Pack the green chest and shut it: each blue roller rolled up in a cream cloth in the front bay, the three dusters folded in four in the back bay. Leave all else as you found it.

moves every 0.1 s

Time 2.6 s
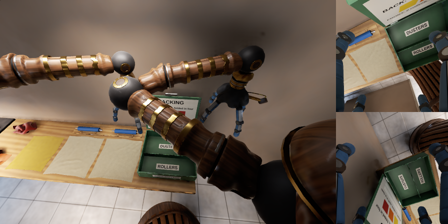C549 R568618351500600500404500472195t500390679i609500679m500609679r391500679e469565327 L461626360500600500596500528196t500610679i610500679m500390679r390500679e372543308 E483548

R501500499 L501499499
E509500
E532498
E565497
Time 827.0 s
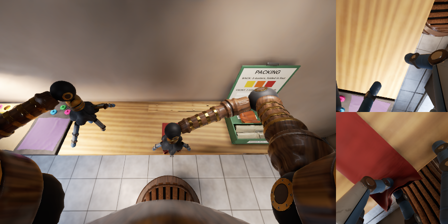C557 R507709317500600501499501400000t500491678i615500677m500510677r384500677e604606335 L398663338501600500586500449080t500550679i646500657m500451679r354500657e334593255 E500556

R500490503498500500500
R500488504497500500500
R501487505497500500500
R501488506497500500500
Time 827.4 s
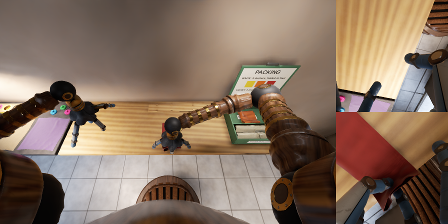C557 R507704319500600497499497400000t500491678i615500677m500510677r384500677e605602336 L398663338501600500586500449080t500550679i646500657m500451679r354500657e334593255 E500556

R501488507497500500500
R501487509496500500500
R500487511495500500500
R500488513495500500500
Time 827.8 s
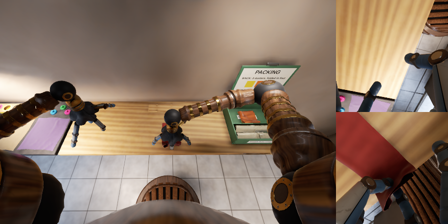C557 R507698323501600491499491400000t500491678i615500677m500510677r384500677e606598338 L398663338501600500586500449080t500550679i646500657m500451679r354500657e334593255 E500556

R501490514496500500500
R501492515496500500500
R500494516495500501500
R500496517494500501500
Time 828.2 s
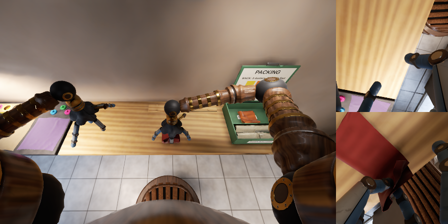C557 R507695330500599483500483401000t500491678i615500677m500510677r384500677e607595338 L398663337501600500586500449080t500550679i646500657m500451679r354500657e334593255 E500556

R501498518494500500500
R501499519494500500500
R500498519494500500500
R501499518494500500500
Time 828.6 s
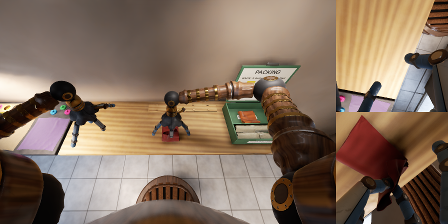C557 R507695338500596474500474404000t500491678i615500677m500510677r384500677e605595339 L398663337501600500586500449080t500550679i646500657m500451679r354500657e334593255 E500556

R501501519495500500500
R501503519494500500500
R501505519494500500500
R500507518494501500500
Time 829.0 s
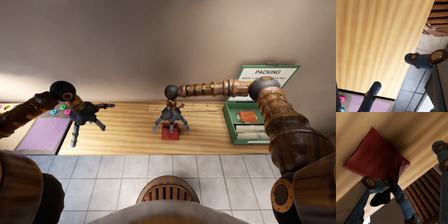C557 R507696347500594465500465406000t500491678i615500677m500510677r384500677e601596340 L398663337501600500586500449080t500550679i646500657m500451679r354500657e334593254 E500556

R500508517494501500500
R501509515494500500500
R501508513496500500500
R500508511497500500500
